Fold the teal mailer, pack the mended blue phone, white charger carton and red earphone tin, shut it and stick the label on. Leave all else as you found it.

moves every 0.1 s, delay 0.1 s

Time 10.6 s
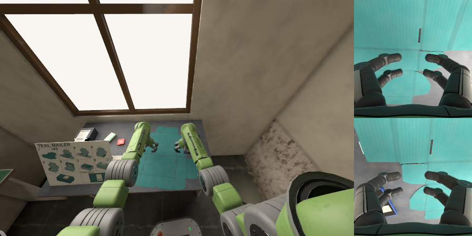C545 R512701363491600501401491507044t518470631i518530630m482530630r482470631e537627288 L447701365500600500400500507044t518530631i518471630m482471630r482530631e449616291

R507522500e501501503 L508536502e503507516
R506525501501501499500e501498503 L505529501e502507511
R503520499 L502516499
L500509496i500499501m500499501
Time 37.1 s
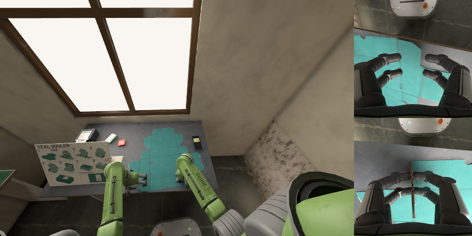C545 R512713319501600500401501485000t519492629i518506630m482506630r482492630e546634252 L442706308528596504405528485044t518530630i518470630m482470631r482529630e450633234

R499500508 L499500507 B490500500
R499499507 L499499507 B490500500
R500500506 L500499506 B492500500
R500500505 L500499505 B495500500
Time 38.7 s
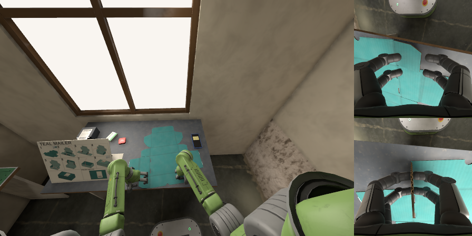C545 R511713323502600500401502485000t519492629i518506630m482506630r482492630e544634256 L442714312526596504405526485044t518530630i518470630m482470631r482529630e448635239

L511498501502500494500
L515494501502500491500
L513487501501500493500
L510481501
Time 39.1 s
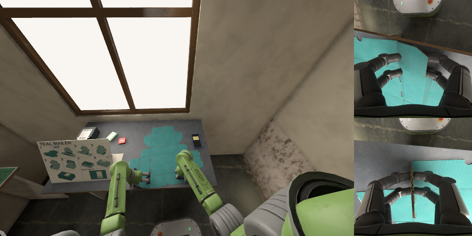C545 R511713323501600500401502485000t519492629i518506630m482506630r482492630e544634256 L447713313534594506407535485044t518530630i518470630m482470631r482530630e449635238

L512479502500500500500
L517480502500500502500
L520482502
L522485502
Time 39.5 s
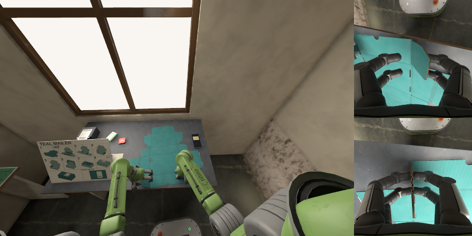C545 R511713323502600500401502485000t519492629i518506630m482506630r482492630e544634256 L454703314533594506407534485044t518530630i518470630m482470631r482530630e450632236

L524491503
Ri500482488r500525479 L525496503
L523506502
L520516502
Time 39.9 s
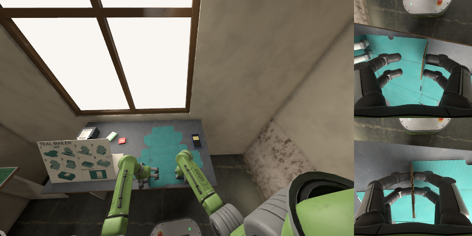C545 R511713323502600500401502485000t519492629i518506630m482506630r482492630e544634256 L463701316533594506407534486044t518530630i518470630m482470631r482530630e450632237

L517522502
L513522501t500500501
L509517501t500500501
L505510500
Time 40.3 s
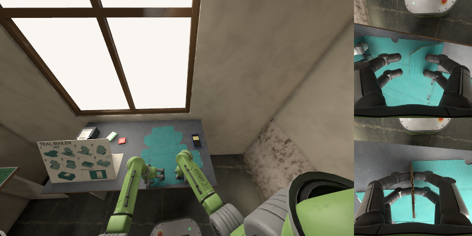C545 R511713323502600500401502485000t519492629i518506630m482506630r482492630e544634256 L470711317533594505407534485044t518530631i518470630m482470631r482530630e450634239

L502504499
L499500499
R497499499 L489493497
R495499499 L479486496
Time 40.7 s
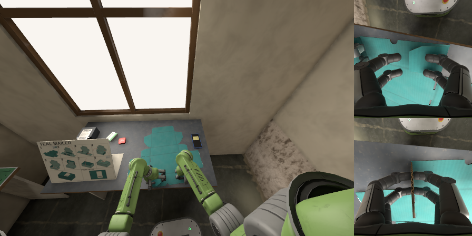C545 R511713323502600500401502485000t519492629i518506630m482506630r482492630e544634256 L469712317534594506407534486044t518530631i518470630m482470631r482530630e450634238

R494499498 L475485495
R494499498 L477487496
L486493497
hold
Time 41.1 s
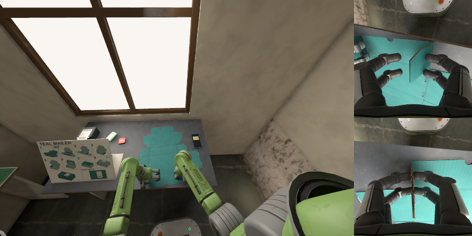C545 R509713323502600500401502485000t519492629i518506630m482506630r482492630e543634256 L460706315534594506407534485044t518530631i518470630m482470631r482530630e450633237

R500499499 L500499499
hold
hold
hold
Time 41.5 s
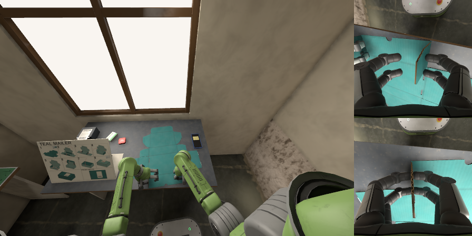C545 R508713323502600500401502485000t519492629i518506630m482506630r482492630e543634256 L459706315534594506407534486044t518530631i518470630m482470631r482530630e450633237

hold
R501499498 Lt500500499
hold
R500499499
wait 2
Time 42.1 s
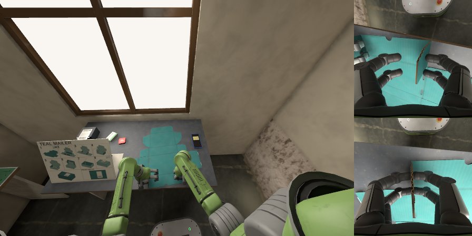C545 R508713322501600500401502485000t519492629i518506630m482506630r482492630e543634256 L459706315534594506407534486044t518530630i518470630m482470631r482530630e450633237

hold
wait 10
Rt500507496i500487493m500486491r500519486 L496503500499500505500
Rt500502499i500496498m500495498r500506497 L491505502498500510500
R501499499t500499500i500501500m500501500r500499500 L490505510498500511500
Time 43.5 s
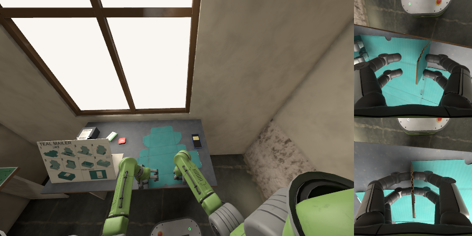C545 R508713322501600500401502485000t519492630i518506631m482506631r482492630e543634256 L457707316527596504405527485044t518530630i518470630m482470631r482530630e450633238

R501498499t500498500 L491504519499500510500
R500494499t500498500i500502500m500502500r500498500 L491503527499500507500
R499492503t500498499i500502499m500502499r500498499 L492502532500500505500
R494494520t500494500i500509500m500508500r500494500 L491501533500500504500
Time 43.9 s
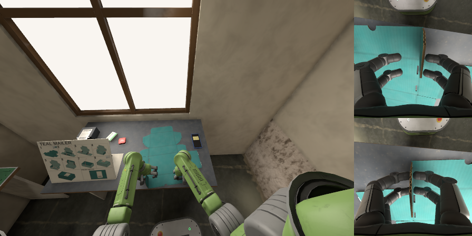C545 R508711323501600500401501485003t519489630i518508631m482508631r482489630e543633256 L453709326517599502403517485044t518530630i518470630m482470631r482530630e449633250

R489498538t500488502i500513500m500513500r500489500 L488500533500500504500
R487500547t500485501i500517500m500517500r500484500 L484500532
R486500548500500501500t500486500i500516500m500516500r500485500 L482501530500500502500
R486499547t500492499 L481500529
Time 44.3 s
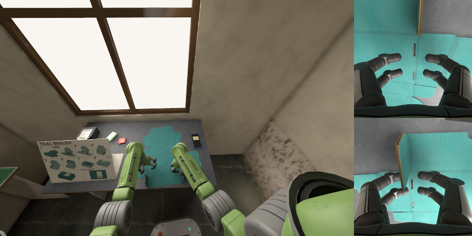C545 R503711341501600499401501485035t519473631i518525631m482525631r482475630e535631273 L446710340513599501402513485044t518530630i518470630m482470631r482530630e447631264

R487499546 L480499528501500502500
R487500547t500499500i500502500e478464556 L480499528501499502500e496496517
R487501545e479465555 L481500527e491488533
R489502537501499501500 L483500524500500501500
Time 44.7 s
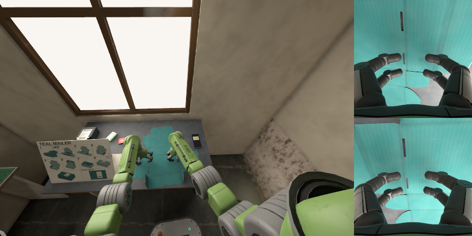C545 R497712361501600499401501485044t519470630i518530631m482530631r482470630e526619296 L438710352511599502402511484044t518530630i518470630m482470631r482530630e443627278

R492506528 L486499520
R493508523 L488500518500500502500
R496511513 L489505517
R500513503 L489512516
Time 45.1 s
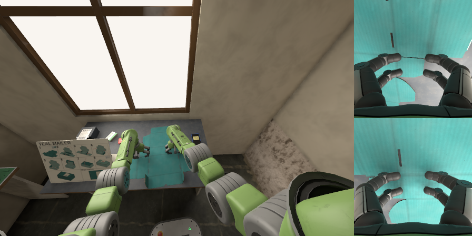C545 R494715371500600499401500484044t519470630i518530631m482530631r482470630e520612311 L432711361509600501402509484044t518530630i518470630m482470631r482530630e440620289

R502510497 L493510510501500501500
Rr500500501
Rt500500501r500500502
R503507494500500500500i500501502
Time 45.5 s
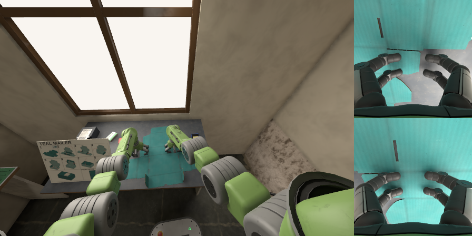C545 R494716373500600501401500484043t519470630i518529629m482529629r482470629e520611314 L430714365509600501402509484044t518530630i518470630m482470631r482530630e438618296

Rt500500502m500501502 L500500500
Rm500502502 L500500500
Ri500502502m500502502r500499502
Rt500500502i500502503m500502502r500499502
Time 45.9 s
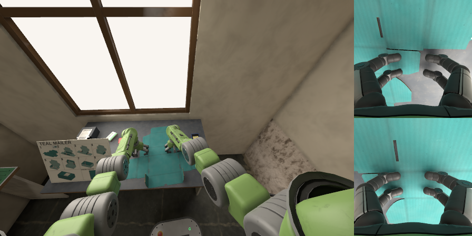C545 R493716373500600501401500484043t519470630i518529629m482529630r482470630e520612313 L430714365509600502402509484044t518530630i518470630m482470631r482530630e438618296

Rr500499503 L501504500
Rm500502503 L502509500
Ri500502503 L502508500
hold
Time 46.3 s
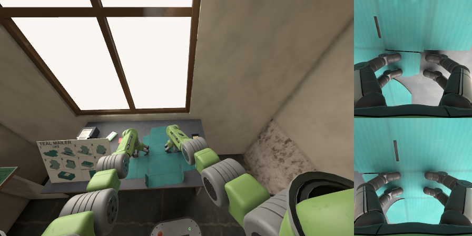C545 R493716373500600501401500484043t519470631i518529630m482529631r482471631e520612313 L430716365508600502402509484044t518530630i518470630m482470631r482529630e438617298

Rm500503502 L503502500t500500501r500501501
Rr500498502 L506502500
Ri500503503 L508502500
L509502500t500500501
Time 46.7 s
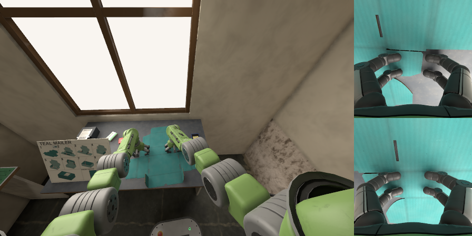C545 R493716373500600501401500484043t519470631i518529630m482529631r482471631e520612313 L431716366508600502402508484044t518530630i518470630m482470631r482530630e439617298

L507502499t500500502r500501502
Rm500504502 Lt500500502
hold
Ri500504503
Rr500497502 L503501498500500493500t500498500
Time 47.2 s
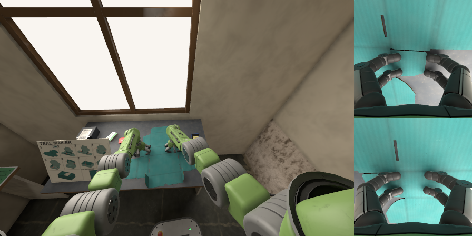C545 R494716373500600501401500484043t519470631i518529630m482529631r482471631e520612313 L433716366508600502402508485045t518532631i518470630m482470631r482531631e439617298

Rt499500501 L503499499502500486500r500499500
Rm500505501 L503499499502500487500t500497500r500498500
Lt500496500
Rt500499501 Lr500497500
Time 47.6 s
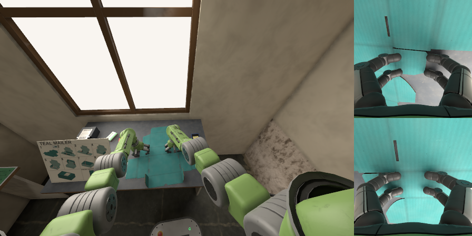C545 R494716373500600501401500484042t518470631i518529630m482530631r482470631e520612313 L433715366522598504404522485046t518532631i518470630m482470631r482532631e436616298

Ri500505503 Lt500495500
L505500499500500495500
L505497499501500491500t500494499r500496499
Ri500506503m500502502 L505497499501500492500e494503497
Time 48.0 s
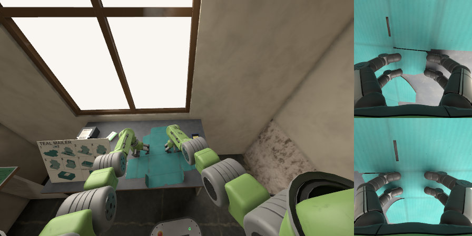C545 R494716373500600501401500484042t518470631i518529630m482531630r482470631e520612313 L433714366527596504405527486047t518533632i518470630m482470631r482532632e434615298

L505498499t500493498r500495498
L506496500501499497500t500492497
Rt501499501i500507503 L507493500501499496500r500494498
Rm500502502 L507494500500500496500t500491497e499503497
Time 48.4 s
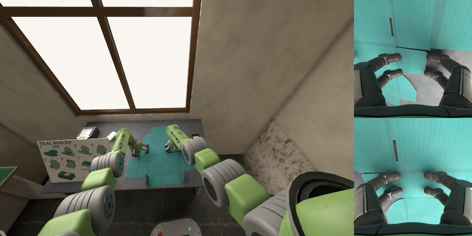C545 R494716374500600501401500484043t518469631i518529630m482530631r482469631e521612313 L434712366532595506406532486046t518532631i518470630m482470631r482532631e433617296

Rt501500501i500507503 Lr500494498e500503499
hold
Rt500500501i500508503 Lt500491497r500494499
L506500500
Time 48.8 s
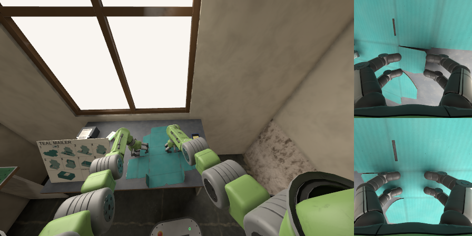C545 R494715374500600501401500484043t519469631i518529630m482530631r482469631e521612313 L434711366533594505407533486045t518531631i518470630m482470631r482530630e433618296

Rr500499502 L509494500
Rr500500502 L513486500500499499500
Rt500501501 L519481501
Ri500508503r500500501 L525481502
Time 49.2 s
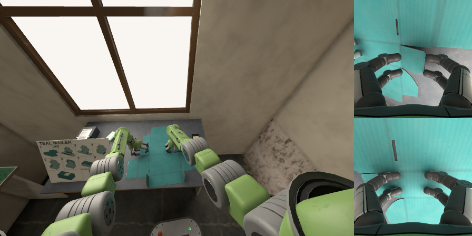C545 R494715374500600501401500484044t519469631i518530630m482530631r482469631e521612313 L435706366533594506407533485044t518530630i518470630m482470631r482529629e435619293

Rr500501501 L532485503t500492499r500496501
Rt499501500i500507503 L536490503t500495501r500499502
Rm500502501 L534498503t500498503r500502504
Rr500501501 L529506502t500502504r500506505
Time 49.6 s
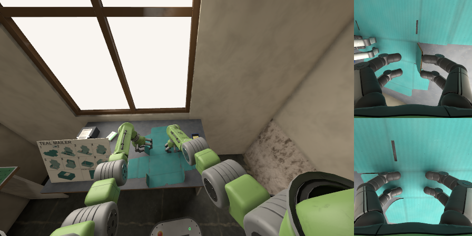C545 R494715374499600501401500484045t518471631i518532630m482531631r482469631e520612313 L447698368533594506407533485035t518521626i518470630m482470631r482521626e440619292

Rr500501501 L524515501t500505505r500509506
Ri500505503 L521520503t500506503r500507503
Ri500504503 L517521503t500505502r500503500
Rm500501501 L515523502t500505501
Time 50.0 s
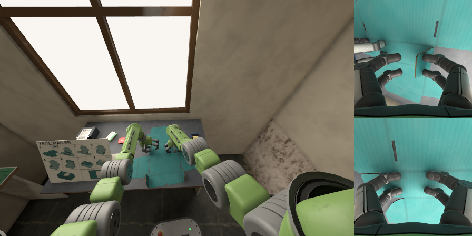C545 R494715373499600501401500484045t518471631i518532630m482531631r482469630e520612313 L457705369534594505407534485041t518527631i518470630m482470631r482530632e443619294

Rt500499501 L510518501
Ri500503504m500500501 L506511501t500503500
Rr500502501 L502506500
Rt501499501 L500502500
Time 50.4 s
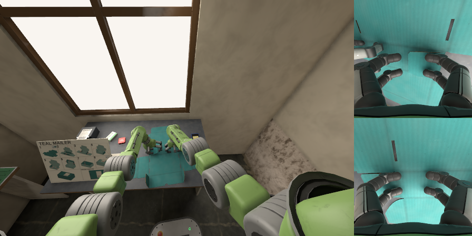C545 R493715373499600501401499484045t518470631i518531630m482530631r482469631e520612313 L460711369534594505407534485044t518530631i518470630m482470631r482530631e444618297

L495495499
Ri500503504 L490487498
L484485497
R502508493 L479488496500500501500t500499499
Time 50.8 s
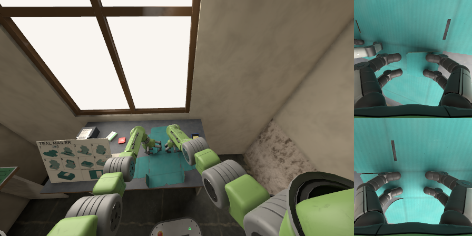C545 R493715373499600501401499484044t519470631i518531631m482530631r482470631e520612313 L457707369534594506407534485045t518531631i518470630m482470631r482530631e443619294

R501499495499501499500e503511492 L480497496499500506500
R503487496t500499500i500503503e507519483 L485507497498500513500
R520484502500500502500 L493514496497500518500e512499506
R542489507500500505500t500500499i500498498m500500499r500499499 L500518494497500519500e517501508
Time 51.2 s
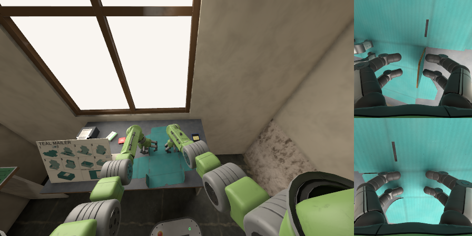C545 R497712373499600500401499484048t519469631i518533634m482531632r482471631e525619306 L449710366519598503403519484044t518530630i518470630m482470631r482530631e445620292

R552501509499500506500i500497497 L504520495498500516500
R549509510499500505500 L505518498499500513500
R530508506500500503500 L503511500500500508500
R511503501 L501505499
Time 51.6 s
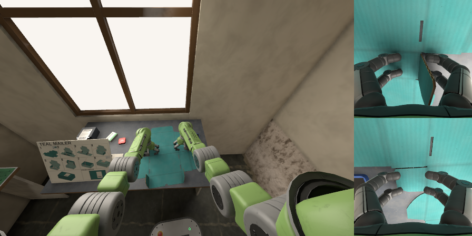C545 R514715377491600498402491484044t519470630i518530631m482530631r482470630e534620309 L449717367500600501401500484043t518530630i518472629m482472629r482530631e449618297

R500500499 Li500498502m500498502
Li500497503m500497503
Lm500497503
R500500499 Li500497504m500497503
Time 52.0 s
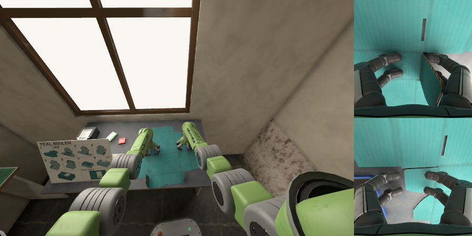C545 R515715378492600499402491484044t519470630i518530631m482530631r482470630e535620310 L449717367500600501401501484043t518530630i518471629m482471629r482530631e450618298

Lm500497503
Li500497504m500496504
R500500500
Li500496505
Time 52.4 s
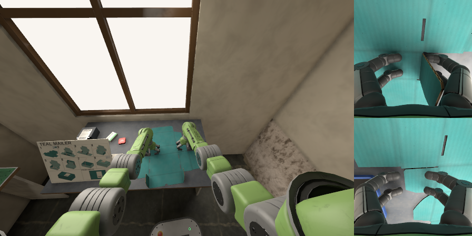C545 R515715378492600499402491484044t519470630i518530631m482530631r482470630e534620310 L449717367500600501401501484043t518530630i518471629m482471630r482530631e449618298

Lm500495504
R500500499
Li500495504
R500502500 Li500495504m500495503
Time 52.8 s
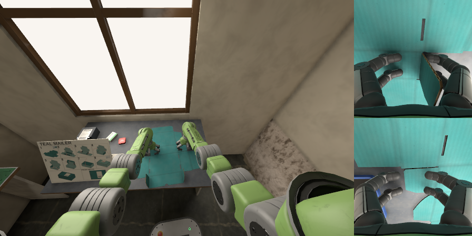C545 R515715378492600499402491484044t519470630i518530631m482530631r482470630e534620310 L449717367501600501401501484043t518530630i518471630m482471630r482530631e449618298

R500507500 Lm500494503
R501509499
hold
R499503498 Li500494505
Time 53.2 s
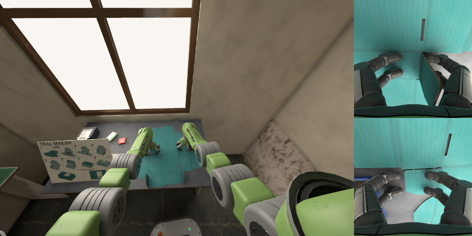C545 R515717379492600499402492485044t519470630i518530631m482530631r482471630e534618313 L449717368501600501401501484044t518530630i518471630m482471630r482530631e449618299

R497503498r500499501 Lm500494503
R494502497t499500501
R492502497t499500502r500499502 Li500494504m500494503
R493502497
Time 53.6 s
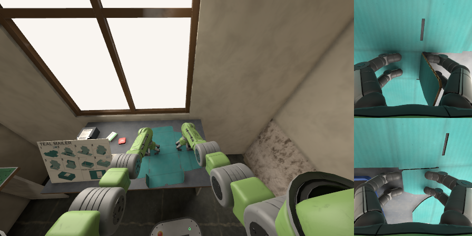C545 R513717378492600499402492484044t518469630i518530631m482530631r482470630e533618313 L449717368501600501401501484044t518530630i518470630m482470631r482530631e449618299

R496502497
Lm500493503
Rt500501500i500498499m500498499r500502499
R498503497499500504500t500503499i500494498m500494498r500506498
